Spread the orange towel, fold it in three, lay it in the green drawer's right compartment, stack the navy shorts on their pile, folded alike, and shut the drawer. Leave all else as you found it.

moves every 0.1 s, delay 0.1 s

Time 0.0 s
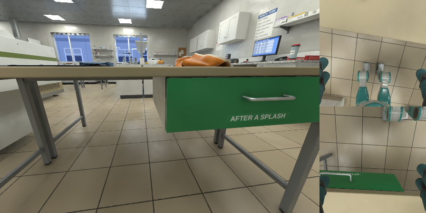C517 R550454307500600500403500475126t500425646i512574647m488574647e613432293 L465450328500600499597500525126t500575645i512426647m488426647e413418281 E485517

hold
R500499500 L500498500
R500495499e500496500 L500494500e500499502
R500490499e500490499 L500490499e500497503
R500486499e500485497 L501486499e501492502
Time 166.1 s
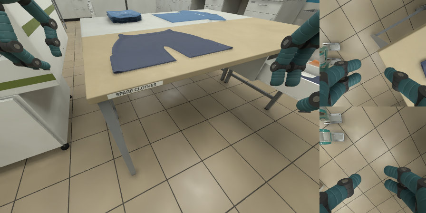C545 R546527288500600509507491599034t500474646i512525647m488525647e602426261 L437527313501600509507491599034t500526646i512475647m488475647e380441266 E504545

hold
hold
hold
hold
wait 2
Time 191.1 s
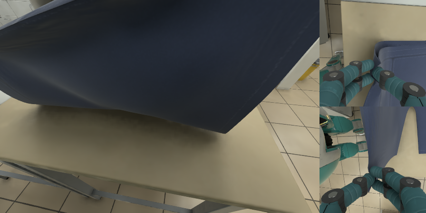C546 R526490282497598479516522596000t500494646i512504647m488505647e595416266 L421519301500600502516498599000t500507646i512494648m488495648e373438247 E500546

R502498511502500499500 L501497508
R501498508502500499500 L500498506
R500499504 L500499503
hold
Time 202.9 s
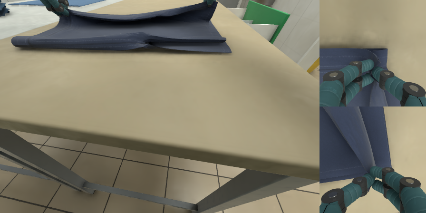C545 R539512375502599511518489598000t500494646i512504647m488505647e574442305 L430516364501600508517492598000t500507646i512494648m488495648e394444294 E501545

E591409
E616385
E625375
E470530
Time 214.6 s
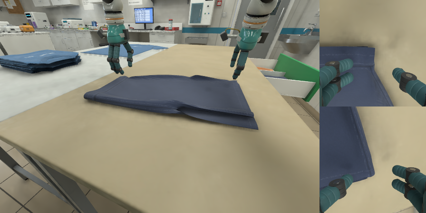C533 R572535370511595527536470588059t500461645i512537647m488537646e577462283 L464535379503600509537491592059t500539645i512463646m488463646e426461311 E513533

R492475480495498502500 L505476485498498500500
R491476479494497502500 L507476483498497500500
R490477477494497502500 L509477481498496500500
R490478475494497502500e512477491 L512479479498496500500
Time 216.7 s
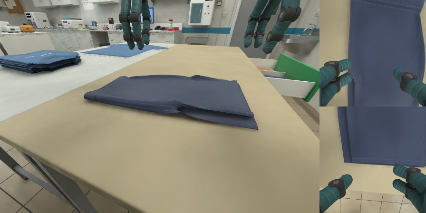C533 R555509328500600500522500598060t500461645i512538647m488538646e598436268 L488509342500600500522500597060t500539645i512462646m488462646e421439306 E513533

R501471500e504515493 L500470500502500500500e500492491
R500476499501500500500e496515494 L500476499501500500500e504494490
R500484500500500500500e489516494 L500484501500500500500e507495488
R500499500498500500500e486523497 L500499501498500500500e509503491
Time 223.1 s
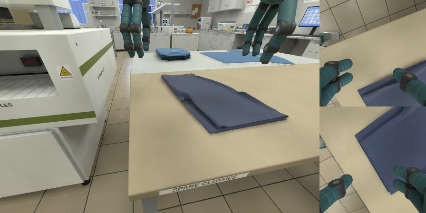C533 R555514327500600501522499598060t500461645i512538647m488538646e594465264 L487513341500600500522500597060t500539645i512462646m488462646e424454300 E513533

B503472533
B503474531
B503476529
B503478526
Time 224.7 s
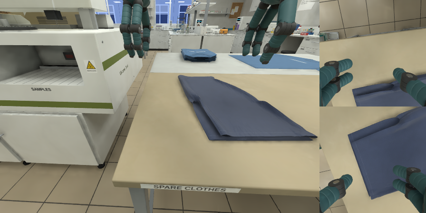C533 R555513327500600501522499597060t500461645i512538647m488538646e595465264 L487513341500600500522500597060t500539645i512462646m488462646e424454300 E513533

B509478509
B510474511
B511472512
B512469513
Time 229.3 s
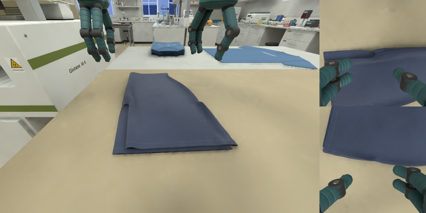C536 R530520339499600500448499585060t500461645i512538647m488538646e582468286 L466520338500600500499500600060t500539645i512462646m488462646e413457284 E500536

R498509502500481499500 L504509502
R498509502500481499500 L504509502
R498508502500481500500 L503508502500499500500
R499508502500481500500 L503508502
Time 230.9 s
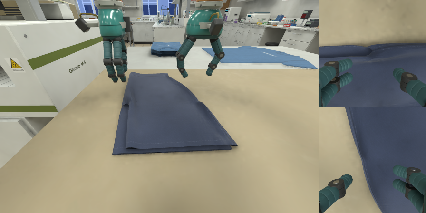C536 R527535343500600500401500489060t500461645i512538647m488538646e576474287 L472534341501600500498500600060t500539645i512462646m488462646e420465286 E500536

R498508503500481500500 L504508502
R498509503500481500500 L504508502
R498509502500481500500 L503508503
R498509502500481500500 L503509503
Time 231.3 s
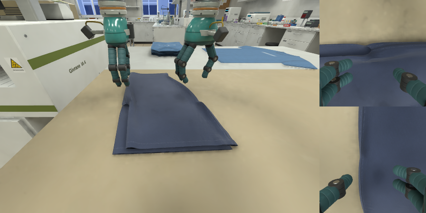C536 R526538344500600500408500461060t500461645i512538647m488538646e574476287 L473538342500600500497500600060t500539645i512462646m488462646e422467287 E500536

R498509502500481500500 L504509502
R498508502500481500500 L504508502
R498508502500481500500e497500501 L503508502500499501500
R498509502500481500500e497500501 L503509502
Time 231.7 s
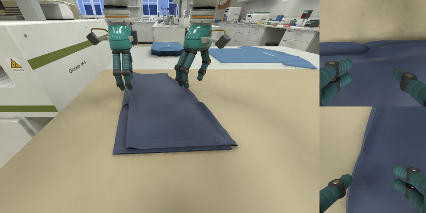C536 R525542345500600499423500436060t500461645i512538647m488538646e572478287 L475542343500600500496500600060t500539645i512462646m488462646e425470287 E500536

R498509503500481500500e496503500 L503509502
R498508503500481501500e495504499 L504508502
R498508502500481500500 L504508502
R498508502501481500500 L504508502
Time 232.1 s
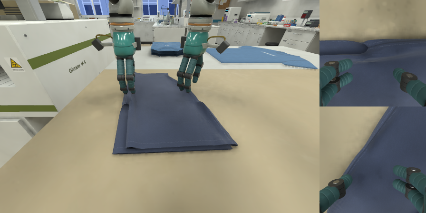C536 R524546346500600499445499417060t500461645i512538647m488538646e570478287 L476545344500600500496500600060t500539645i512462646m488462646e428472288 E500536

R498509502500481500500 L504509502
R498509502500481500500 L503509503500499500500
R498508502500481500500 L503508502
R498509502500481500500 L504509502
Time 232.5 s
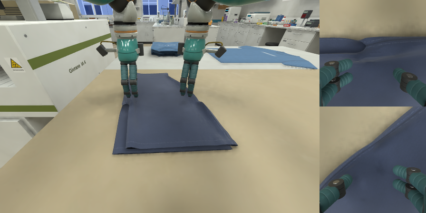C536 R523549347500600500471500404060t500461645i512538647m488538646e567480287 L478549345500600500495500600060t500539645i512462646m488462646e431474288 E500536

R498508503500481500500 L504509502
R499509503500481500500 L503509502
R498508502500482500500 L503508502
R498505500501489500500
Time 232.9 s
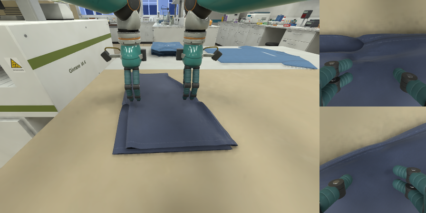C536 R523553348500600499499499400060t500461645i512538647m488538646e564482287 L479553346500600500495500600060t500539645i512462646m488462646e434477288 E500536

R500501500
hold
L501500500
hold
R500502500 L500502500
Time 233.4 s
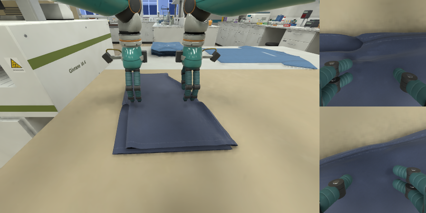C536 R522554348500600500505500400060t500461645i512538647m488538646e564483287 L480554346500600500495500600060t500539645i512462646m488462646e435478288 E500536

R500503500 L500503500
R499505500 L500505500
R499507500 L500506500
R500509500 L500509500
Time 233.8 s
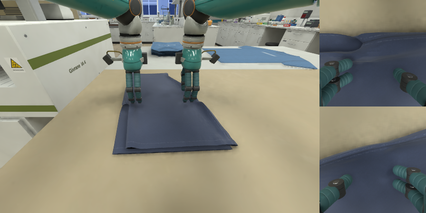C536 R522556348500600500505500400060t500461645i512538647m488538646e563484287 L480556346500600500495500600060t500539645i512462646m488462646e436479288 E500536

R499509500 L500510500
R499508500 L500509500
R499507500 L500507500
R500506500 L501506500
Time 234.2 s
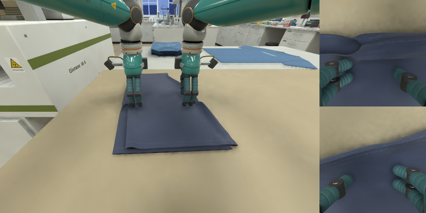C536 R522559348500600500505500400060t500461645i512538647m488538646e562486287 L480559346500600500495500600060t500539645i512462646m488462646e437480288 E500536

R500504500 L501504500
hold
hold
R500502500 L500501500
R500503500 L500502500
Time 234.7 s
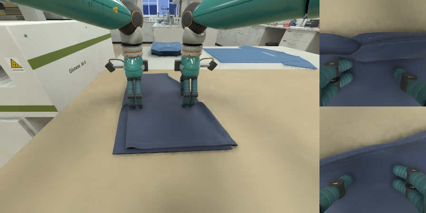C536 R522561348500600500505500400060t500461645i512538647m488538646e561487287 L480561346500600500495500600060t500539645i512462646m488462646e438482288 E500536

R500503500 L500503500
R500504500 L500503500
hold
Li500499501m500499501
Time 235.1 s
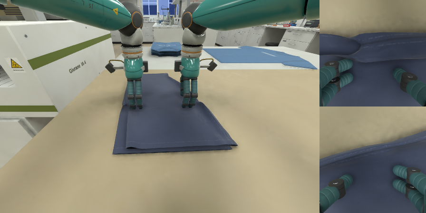C536 R522561348500600500505500400060t500461645i512538646m488538646e561487287 L480561346500600500495500600060t500539645i512462646m488462646e438482288 E500536

hold
L500502501
Lt500500501
Rm500501501
Rt500502500i500499501m500499501 Lt500498500i500501500m500501500
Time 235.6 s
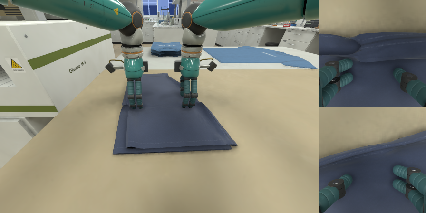C536 R522561348500600500505500400060t500460645i512538646m488538646e561487287 L480561346500600499495501600060t500539646i512462647m488462647e438482288 E500536

Rt500505500i500495500m500495500 Lt500495500i500505500m500505500
hold
Rt500505500i500495500m500495500 Lt500495500i500505500m500505500
Rt500505500i500495500m500495500 Lt500495500i500505500m500505500
Rt500505500 Lt500495500i500505500m500505500
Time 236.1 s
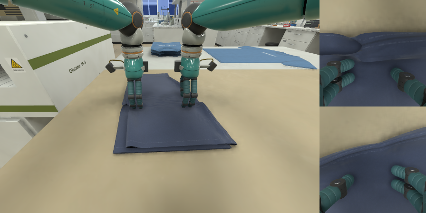C536 R522561348500600500505500400055t500463645i512535646m488535646e561487287 L480561346500600499495501600053t500535646i512465647m488465647e438482288 E500536

Rt500505500i500495500m500495500 Lt500495500i500505500m500505500
Rt500505500 Lt500494500i500505500m500505500
Rt500505500i500495500m500495500 Lt500494500i500505500m500505500
Rt500505500 Lt500494500i500505500m500505500
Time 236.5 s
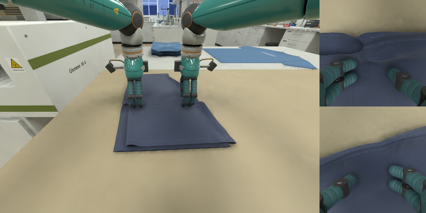C536 R522561348500600500505500400047t500467646i512532646m488532646e561487287 L480561346500600499495501600044t500531646i512469647m488469647e438482288 E500536

Rt500505500i500495500m500496500 Lt500494499i500505500m500505500
Rt500506499m500495500 Lt500494499i500505500m500505500
Ri500495500 Lt500494499i500505500m500505500
Rt500505500m500496500 Lt500495500i500505500m500505500
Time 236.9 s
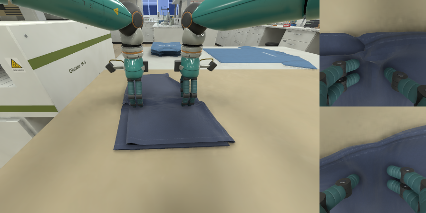C536 R522561348500600500505500400040t500472646i512529646m488529646e561487287 L480561346500600500495500600035t500525646i512473647m488473646e438482288 E500536

Rt500505500i500496500m500496500 Lt500495500i500505500m500505500
Ri500496500m500496500 Lt500495500i500505500m500505500
Rt500505500i500496500m500496500 Lt500494500i500505500m500505500
Rt500505500i500496500m500496500 Lt500494500i500505500m500505500
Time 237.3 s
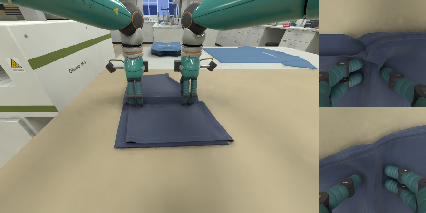C536 R522561348500600500505500400032t500476646i512525646m488525646e561487287 L480561346500600500495500600026t500520646i512477647m488478646e438482288 E500536

Rt500505500i500496500m500496500 Lt500494500i500505500m500505500
Rt500505500i500496501m500496501 Lt500494499i500505500m500505500
Rt500505500i500496501m500496501 Lt500493499i500505500m500505500
Rt500506500i500495500m500495500 Li500505500m500505500
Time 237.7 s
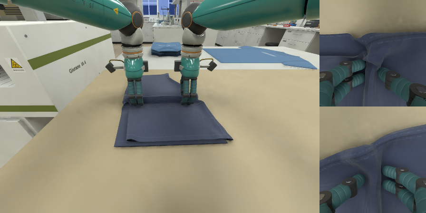C536 R522561348500600501505501400024t500480646i512522646m488522646e561487287 L480561346500600500495500600016t500515646i512482647m488482647e438482288 E500536

Rt500506500i500494500m500494500 Lt500494500i500505500m500505500
Rt500506500i500494500m500494500 Lt500494500i500506500m500506500
Rt500507499i500494500m500494500 Lt500499499i500506499m500506499
Rt500502499i500494500m500494500 Li500507499m500507499
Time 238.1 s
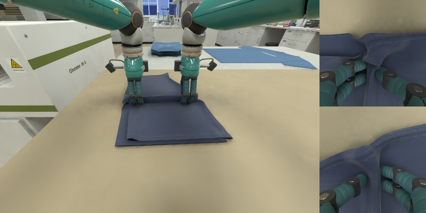C536 R522561348500600500505500400016t500484646i512518647m488518647e561487287 L480561346500600500495500600010t500511647i512484647m488484647e438482288 E500536

Ri500493499m500493499 Li500507499m500508499
Ri500493499m500493499 Li500507499
Ri500493499m500493499 Li500507499m500502499
Ri500497499 Lt500498499i500507499
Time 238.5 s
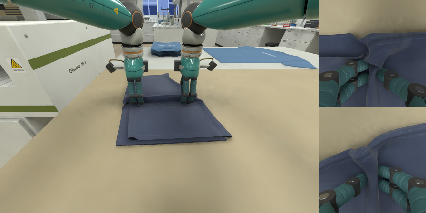C536 R522561348500600500505500400012t500484646i512513647m488513647e561487287 L480561346500600500495500600008t500513646i512488647m488488648e438482288 E500536

Rt500509497i500494498m500494498 Li500507499
Rt500519492i500487495m500488495 Lt500492497i500507497m500508498
Rt500526486i500481491m500481491 Lt500483492i500513493m500515494
Rt500525486 Lt500475487i500519490m500520491
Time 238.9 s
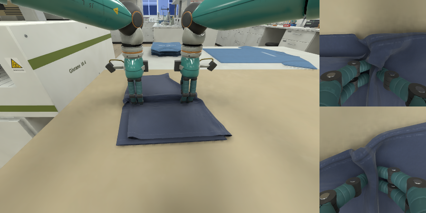C536 R522561348500600501505501400007t500486646i512511646m488510646e561487287 L480561346500600500495500600005t500513646i512491647m488490647e438482288 E500536

Rt500524487 Lt500476487i500519490m500519491
hold
hold
R501504500499500500500
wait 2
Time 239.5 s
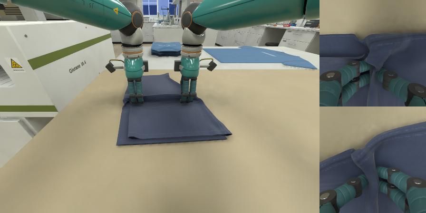C536 R522561348500600500505500400005t500487645i512510646m488510646e561487287 L480561346500600500495500600002t500511645i512492647m488492646e438482288 E500536

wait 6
R501502500 L499501500
R501500500 L499499500
R501497500 L499496500
R501493500 L499492500
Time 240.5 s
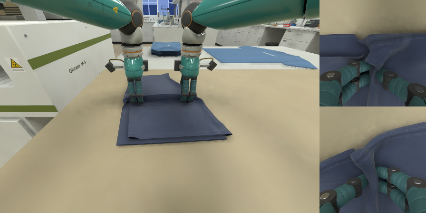C536 R522560348500600500505500400005t500488645i512510646m488509646e561487287 L480560346500600500495500600002t500511645i512492647m488492646e438482288 E500536

R501489500 L499489500
R501487500 L500487500
R501486500 L500487500
R500487500e504489502 L500487500
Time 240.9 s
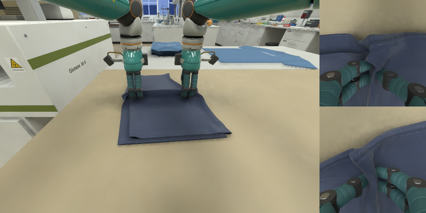C536 R522555348500600500505500400005t500488645i512510645m488509646e562485287 L480555346500600500495500600002t500511645i512492647m488492646e436479288 E500536

R500487499e504489502 L499487499
R501486499 L500487499
R500485500 L500486500
R500487500 L499487500
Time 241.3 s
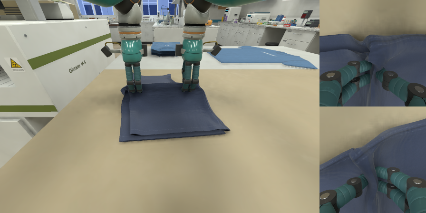C536 R522549348500600500505500400005t500488645i512510645m488509646e564480288 L480549346500600500495500600002t500511645i512492647m488492646e434475288 E500536

R500487500 L499487500
R500486500 L500486500
R501486500 L500486499
R501487500 L500486499
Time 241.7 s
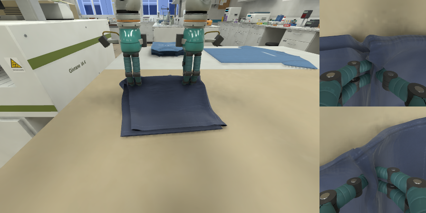C536 R522543348500600500505500400005t500488645i512510645m488509646e565477288 L480543346500600500495500600002t500511645i512492647m488492646e433472289 E500536

R500487500 L500486500500499500500
R500487499 L499487500
R500488500 L499489500
R500491500 L500491500
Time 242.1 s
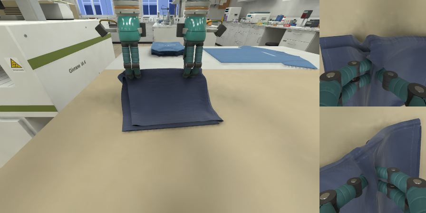C536 R522537348500600500505500400005t500488645i512510645m488509646e566474288 L480536346500600500494500600002t500511645i512492647m488492646e432468289 E500536

R501494500 L500494500
R501496500 L500496500
R500498500
hold
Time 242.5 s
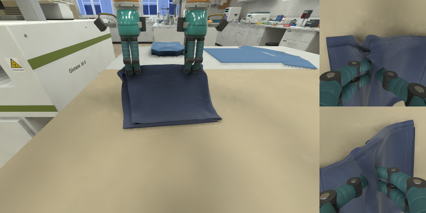C536 R522534348500600500505500400005t500488645i512510645m488509646e566473288 L480534346500600500494500600002t500511645i512492647m488492646e432466289 E500536

hold
hold
R500497500 L500498500
R500494500 L500494500
R501490500 L500490500
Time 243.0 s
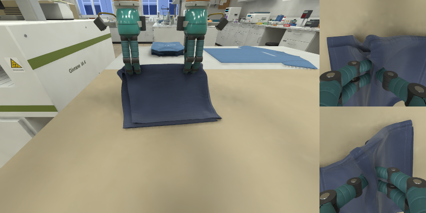C536 R522533348500600500505500400005t500488645i512510645m488509646e566472288 L480533346500600500494500600002t500511645i512492647m488492646e432466289 E500536

R500488499 L499488499
R500485499 L499484499
R500482500 L500481500
R501480500 L500480500
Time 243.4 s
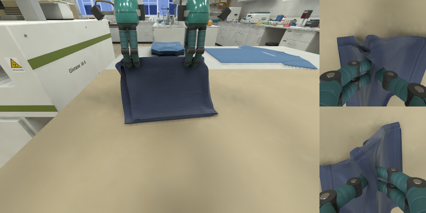C536 R522527348500600500505500400005t500488645i512510645m488509646e567470289 L480527346500600500494500600002t500511645i512492647m488492646e431463288 E500536

R501479500 L500480500
R500480500 L500480500
R500480500 L499480500
R500481500 L499480500
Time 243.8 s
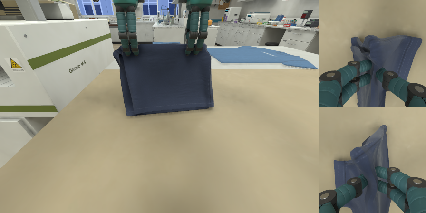C536 R522518348500600500505500400005t500488645i512510645m488509646e566465289 L480518346500600500494500600002t500511645i512492647m488492646e432459288 E500536

R501481500e499486499 L500481500
R500480498 L499481499500501500500
R499480496500501500500 L499480496
R498481493 L498481493500501500500
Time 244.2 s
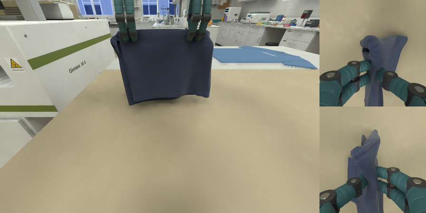C536 R521510348500600500505500400005t500488645i512510645m488509646e566460288 L480510346500600500495500600002t500511645i512492647m488492646e432454288 E500536

R499481492500501500500 L498481492
R498480490500501500500 L497481490500501500500
R498481487500501500500 L497482489
R498484486500501500500 L497484488500501500500
